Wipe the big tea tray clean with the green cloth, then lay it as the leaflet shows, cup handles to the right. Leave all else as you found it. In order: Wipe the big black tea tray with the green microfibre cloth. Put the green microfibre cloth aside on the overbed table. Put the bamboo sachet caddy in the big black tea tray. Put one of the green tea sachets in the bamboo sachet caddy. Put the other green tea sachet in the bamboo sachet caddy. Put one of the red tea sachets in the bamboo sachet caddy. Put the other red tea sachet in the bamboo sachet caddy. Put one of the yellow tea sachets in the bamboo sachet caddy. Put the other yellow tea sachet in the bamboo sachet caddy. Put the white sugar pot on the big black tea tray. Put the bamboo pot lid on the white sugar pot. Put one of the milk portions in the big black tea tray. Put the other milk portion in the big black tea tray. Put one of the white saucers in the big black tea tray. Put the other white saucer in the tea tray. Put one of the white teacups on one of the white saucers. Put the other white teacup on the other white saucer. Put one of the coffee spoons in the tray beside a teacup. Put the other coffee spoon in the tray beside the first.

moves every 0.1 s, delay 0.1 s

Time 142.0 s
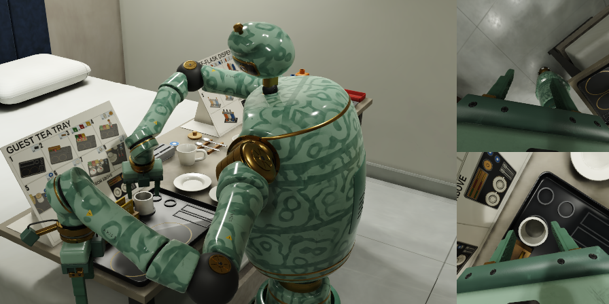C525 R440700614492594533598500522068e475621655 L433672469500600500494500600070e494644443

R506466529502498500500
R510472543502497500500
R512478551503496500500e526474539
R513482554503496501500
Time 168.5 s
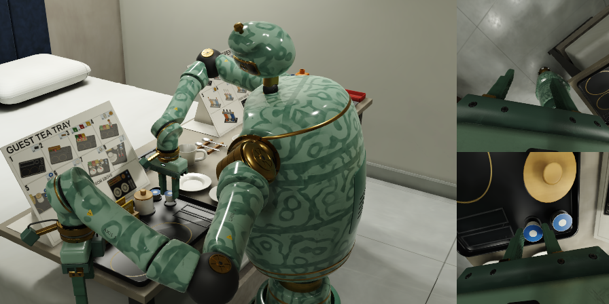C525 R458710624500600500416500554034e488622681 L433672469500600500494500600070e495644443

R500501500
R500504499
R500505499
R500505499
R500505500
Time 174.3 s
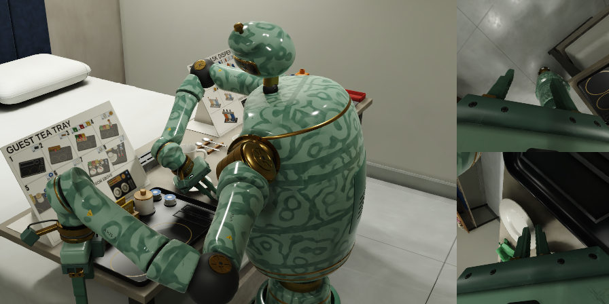C525 R492714633565575515427566484010e484628676 L433672469500600500494500600070e495644443

R499469500
R499468499499501502500
R494470491499507502500
R490474482500514501500
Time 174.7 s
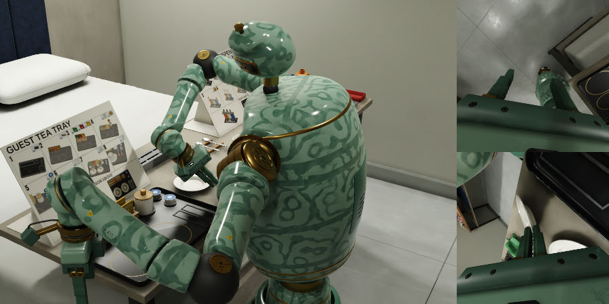C525 R492701632564576513426565485004e487619679 L433672469500600500494500600070e495644443

R487482477500518501500
R486489476500519500500
R486493476500519500500
R486495476500519500500
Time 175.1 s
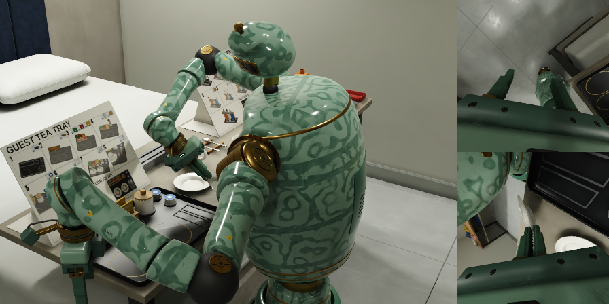C525 R486694623565576497424565505004e487620679 L433672469500600500494500600070e495644443

R486497476500519500500e498507499
R485498475499519500500e498508499
R485498475499519501500e498508499
R485499476500519501500
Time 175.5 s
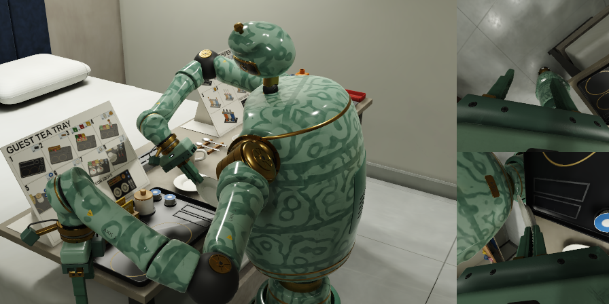C525 R480693612561576479428564525004e486624678 L433672469500600500494500600070e495644443

R485499476500519500500
R484499476499519500500
R484500476499519500500
R484500476500519501500
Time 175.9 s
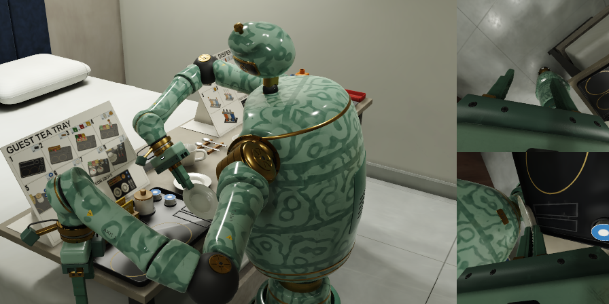C525 R473693602553577463438564544004e485628678 L433672469500600500494500600070e495644443

R484500476500519501500
R484499477500519500500
R484500477499519500500
R483500477499519501500
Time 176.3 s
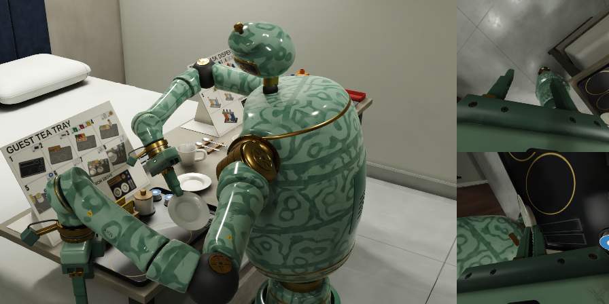C525 R466693592540577451452564560004e484630676 L433672469500600500494500600070e495644443

R483499477500519501500
R483500477500519500500
R483501477500519500500
R483501478500519501500e495496491
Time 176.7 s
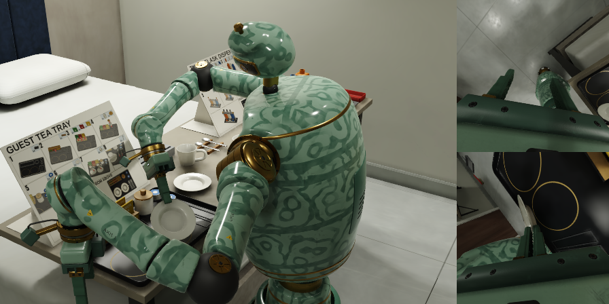C525 R459693582525577441471564571004e482631673 L433672469500600500494500600070e495644443

R484501478500519501500e494493489
R484502478500519501500
R483503479500519501500
R483504480500519501500
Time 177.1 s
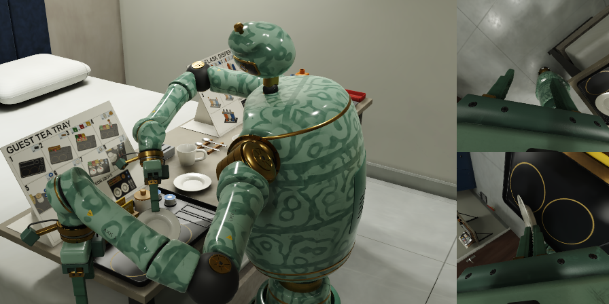C525 R452694573508578437491563577004e479628668 L433672469500600500494500600070e495644443

R485506481499517501500
R487509483499515501500
R490513488500511500500
R493514492500507500500
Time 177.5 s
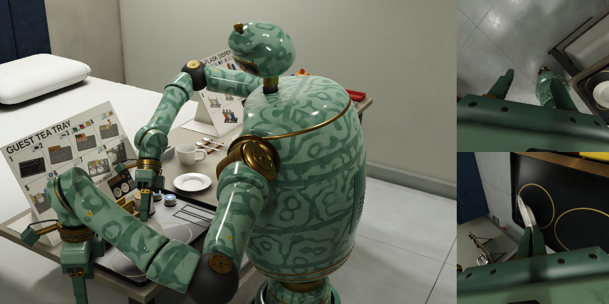C525 R446698565492577437510564577004e476626660 L433672469500600500494500600070e495644443

R497509496500504501500
R500503499
hold
hold
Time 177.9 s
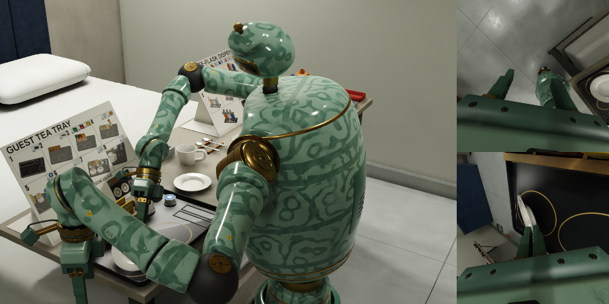C525 R444701564489577438514563576004e475626658 L433672469500600500494500600070e495644443

R501507502499499500500
R501514502498499500500
R502517502
R502518500
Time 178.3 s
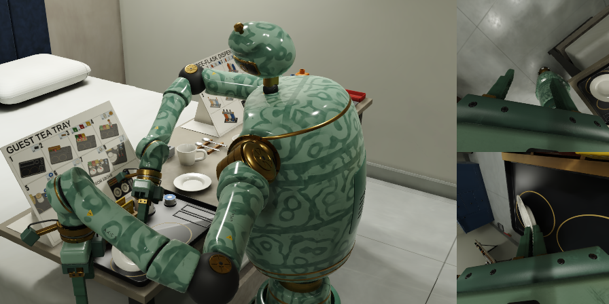C525 R444704565489575435513566574004e476630660 L433672470500600500494500600070e494644443

R501518498
R501519499
R501519499
R501518498503500499515
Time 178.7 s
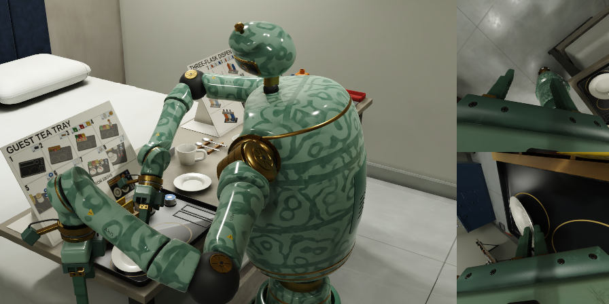C525 R444709565488574434513567573007e476634660 L433672470500600500494500600070e495644443

R501513498
R500506498
hold
hold
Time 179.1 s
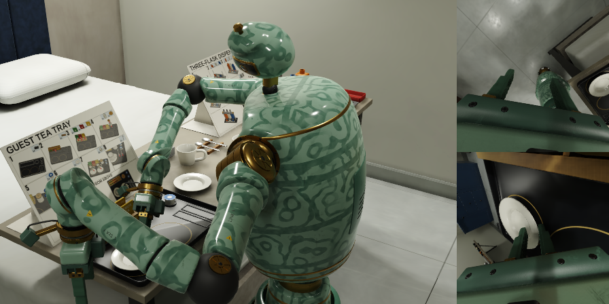C525 R444713564489576436513565575022e475636658 L433672469500600500494500600070e495644443

hold
hold
R502488506
R504476514
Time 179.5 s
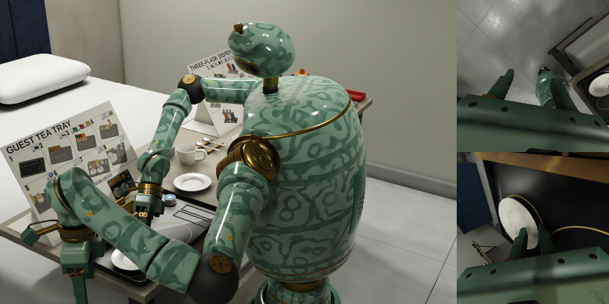C525 R445712565489576436513565575022e475634659 L433672469500600500494500600070e495644443

R507470523500501500500
R511472531499503500500e515473530
R516480541499504500500
R520490549499505500500
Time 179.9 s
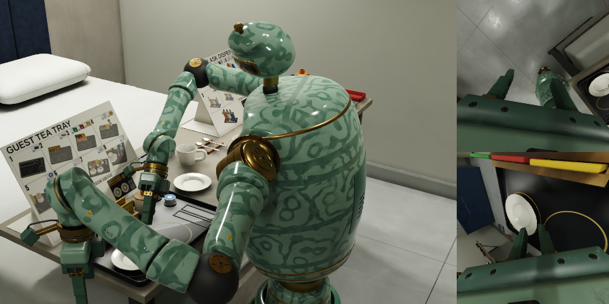C525 R449701578486576436516565574022e481623671 L433672469500600500494500600070e495644443

R521496552498506500500
R521499553498506500500
R521501552499506499500
R521502552499506500500e548509543
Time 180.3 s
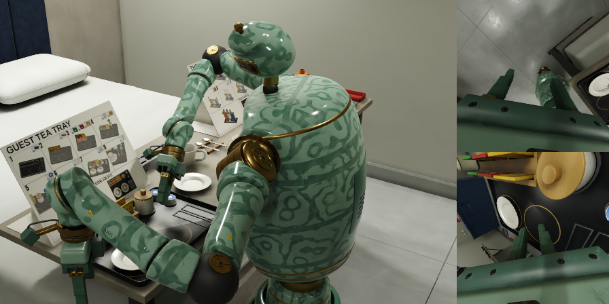C525 R457699601480574436522567571022e497621691 L433672469500600500494500600070e495644443

R522502553499506500500e557518543
R522503554499505500500e563520539
R522503554499505500500e565517531
R521502553499506500500e568517524
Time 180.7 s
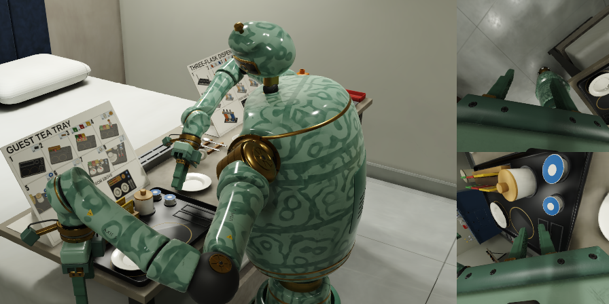C525 R466700623474573437527568568022e523628707 L433672469500600500494500600070e495644443

R521502553499506500500
R521502554499506500500
R521503554499506500500
R521504554499506500500
